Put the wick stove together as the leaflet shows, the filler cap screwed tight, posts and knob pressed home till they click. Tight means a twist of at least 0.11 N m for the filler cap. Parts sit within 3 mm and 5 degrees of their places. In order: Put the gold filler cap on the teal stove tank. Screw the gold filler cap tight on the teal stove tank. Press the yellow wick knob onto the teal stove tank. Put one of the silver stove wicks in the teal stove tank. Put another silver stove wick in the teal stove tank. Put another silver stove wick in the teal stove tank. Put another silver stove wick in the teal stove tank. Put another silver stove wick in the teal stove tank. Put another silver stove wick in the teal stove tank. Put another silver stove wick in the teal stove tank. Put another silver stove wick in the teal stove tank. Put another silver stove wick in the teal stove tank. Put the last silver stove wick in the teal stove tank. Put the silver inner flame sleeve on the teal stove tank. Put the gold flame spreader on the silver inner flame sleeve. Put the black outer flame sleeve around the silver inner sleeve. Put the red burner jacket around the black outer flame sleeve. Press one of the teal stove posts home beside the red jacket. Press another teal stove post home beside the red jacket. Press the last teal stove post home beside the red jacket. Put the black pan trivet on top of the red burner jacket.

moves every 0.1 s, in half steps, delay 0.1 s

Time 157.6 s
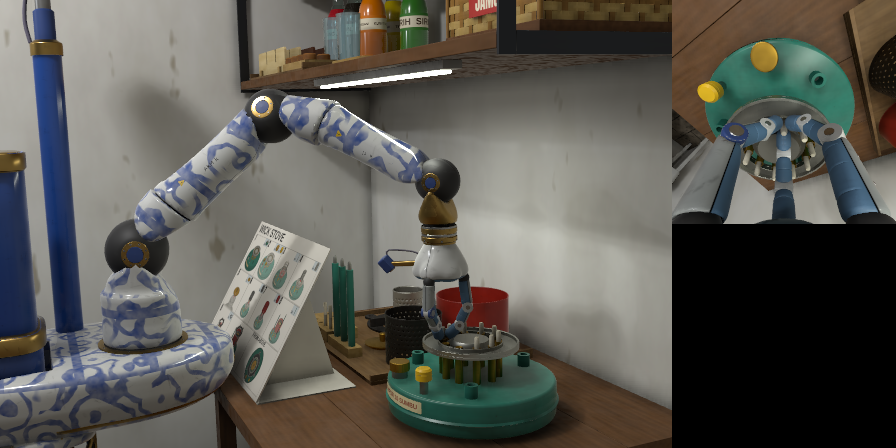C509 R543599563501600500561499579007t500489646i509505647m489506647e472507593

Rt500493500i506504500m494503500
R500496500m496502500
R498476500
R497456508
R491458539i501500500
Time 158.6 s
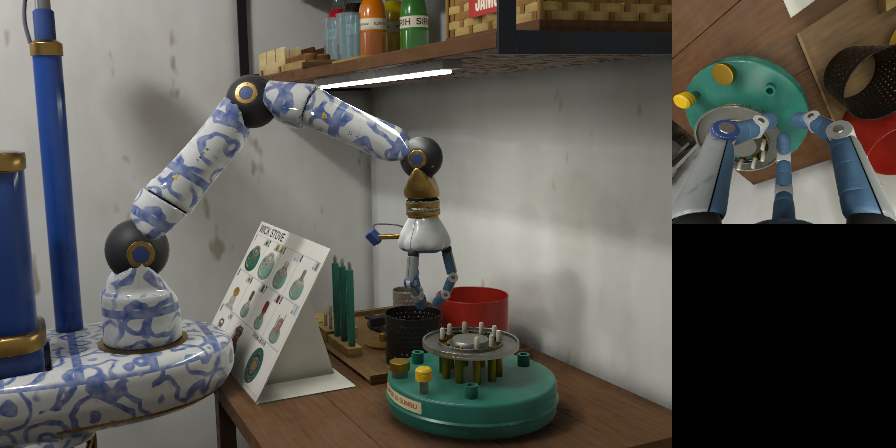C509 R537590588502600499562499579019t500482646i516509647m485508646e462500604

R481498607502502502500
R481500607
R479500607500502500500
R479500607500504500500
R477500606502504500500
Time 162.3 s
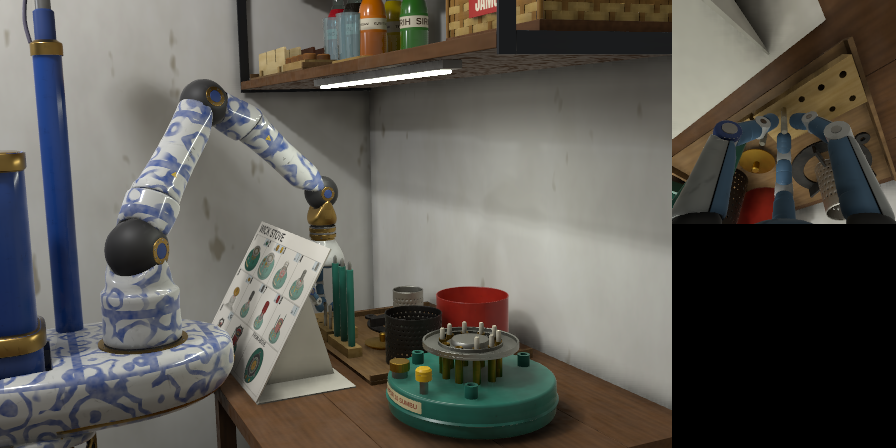C509 R491613667500600500568500574012t500486647i512507647m488507647e436500635

Rt500505500i495498500m504497500
Rt500505500i495497500m504497500
Rt500501499i498499499m502499499
Rt500504497i493496495m507496495
Rt500508495i488493492m512493492
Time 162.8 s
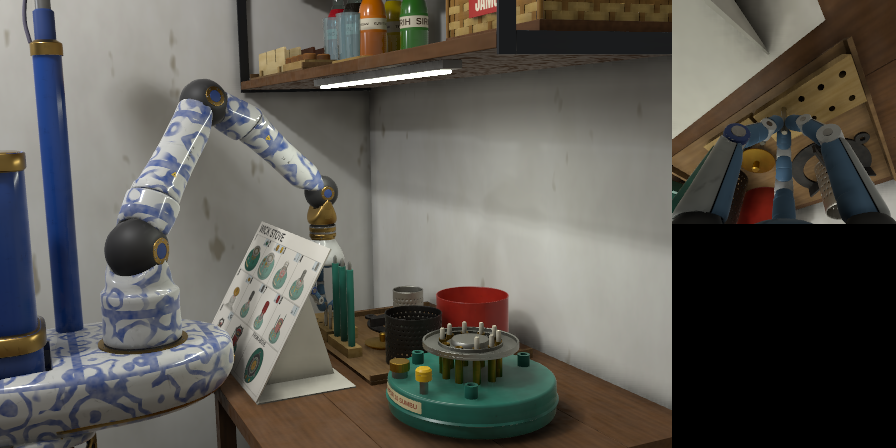C509 R491612667500600500568500574005t500490647i509505647m490506647e436500635

Rt500511494i486492491m513492491
R500496500
R500476500t500510495i487493492m512493493
R504452500500502500500
R518436499
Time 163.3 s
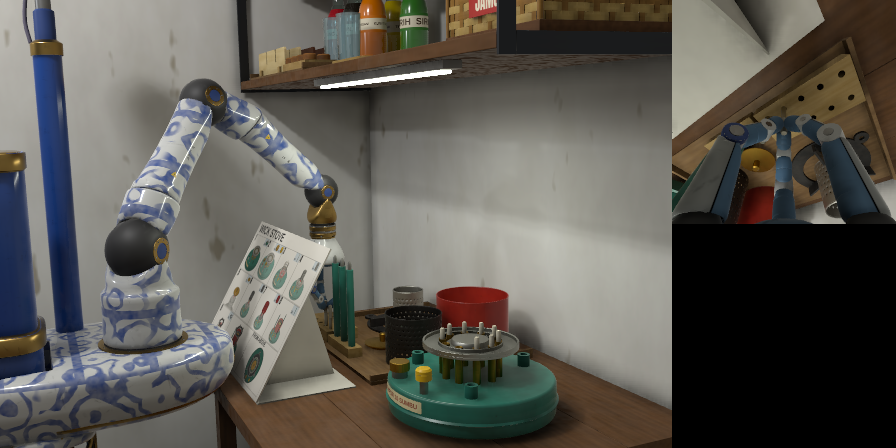C509 R491609667500600500568500574002t500491646i508504646m491505646e434498633

R540430497500504502500
R567438489498510506500
R588450481497514508500
R597462468497518508500
R594470454498520506500e562534503
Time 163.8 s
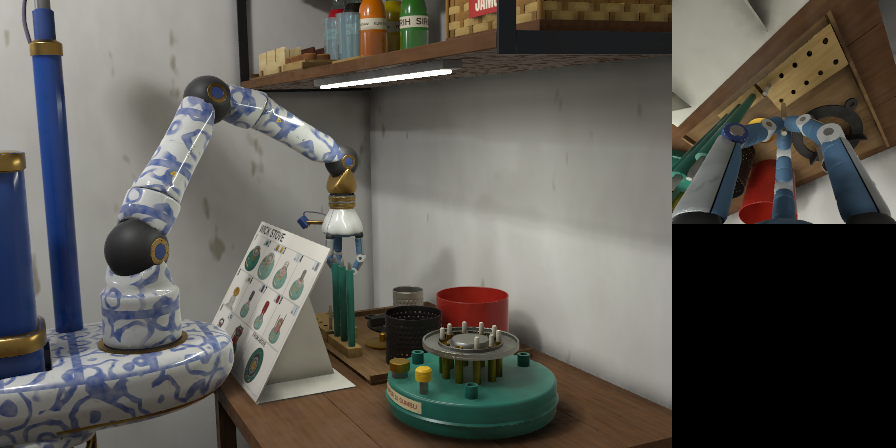C509 R507594665496600499573504568002t500491646i508504646m491505646e443501632

R587474441498522506500e558532497
R582476432498524504500e559530487
R577478422498526504500e556526478
R569480415498526504500e554524474
R561482411498526502500e549520470
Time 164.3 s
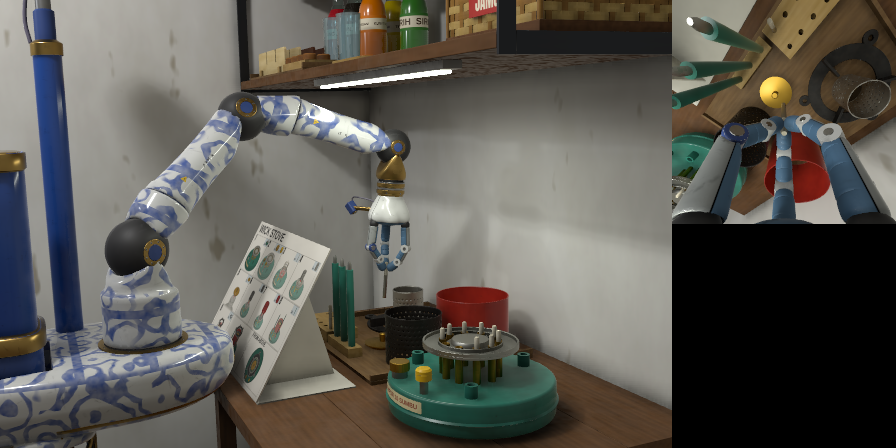C509 R529587647490600498586509550002t500491646i508504646m491505646e459509628

R556484406496528502500
R548484404496528500500
R542484401496528500500
R537484397496530498500
R533484396496530498500
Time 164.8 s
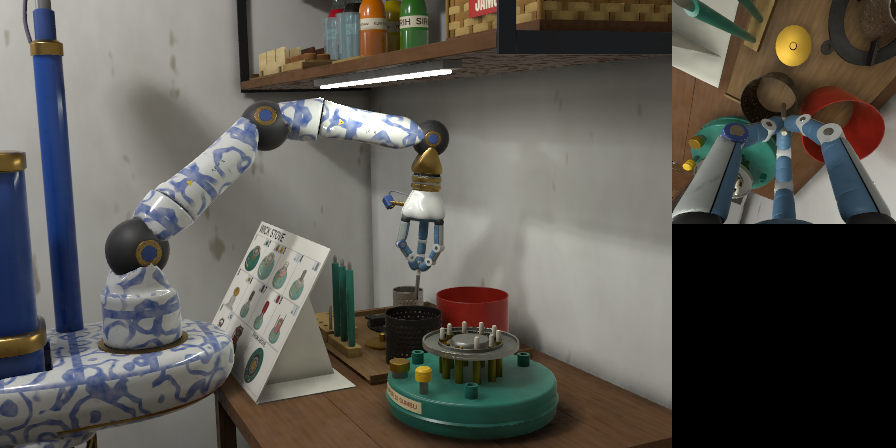C509 R542582622489599498596511527002t500491646i508504646m491505646e469512618

R527484396498528496500
R521486393498526496500
R517488393498526496500e515502463
R513488393498526496500
R509488392498524494500
